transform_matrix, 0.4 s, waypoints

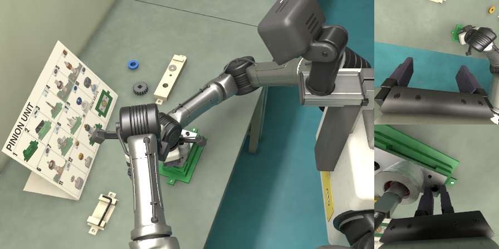R 490 -182 70, 0 0 -100, -29 96 0, 18. L 492 6 399, 4 -8 -100, -29 -96 6, 94. Base. Camera 319 497 1285, 9 -55 -83, -100 -6 -6
right matrix: -0.958 -0.286 0.000 0.490 -0.286 0.958 0.001 -0.182 0.000 0.001 -1.000 0.070; gripper: 0.018
left matrix: 0.957 -0.287 0.042 0.492 -0.283 -0.956 -0.076 0.006 0.062 0.061 -0.996 0.399; gripper: 0.094
base: 0.000 0.000 0.000

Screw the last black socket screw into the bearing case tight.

right matrix: -0.354 -0.935 0.001 0.482 -0.935 0.354 0.000 -0.173 0.000 -0.001 -1.000 0.070
